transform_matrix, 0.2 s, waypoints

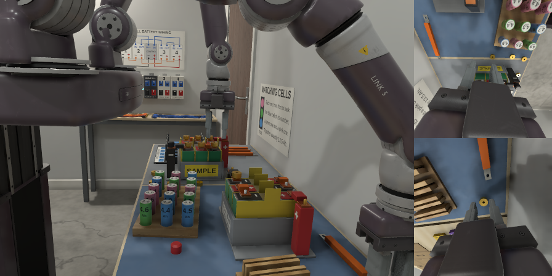R 565 -265 46, 0 0 -100, 100 8 0, 29. L 341 199 179, 0 0 -100, -99 12 0, 34. Base. Camera 263 -639 349, 6 98 -21, 100 -5 3
right matrix: -0.078 0.997 -0.004 0.565 0.997 0.078 -0.003 -0.265 -0.002 -0.004 -1.000 0.046; gripper: 0.029
left matrix: -0.125 -0.992 0.002 0.341 -0.992 0.125 -0.001 0.199 0.000 -0.002 -1.000 0.179; gripper: 0.034
base: 0.000 0.000 0.000

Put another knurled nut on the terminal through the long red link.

right matrix: -0.078 0.997 -0.004 0.565 0.997 0.078 -0.003 -0.269 -0.002 -0.004 -1.000 0.022; gripper: 0.030
left matrix: -0.124 -0.992 0.002 0.342 -0.992 0.124 -0.001 0.199 0.001 -0.002 -1.000 0.180
base: 0.000 -0.001 0.000
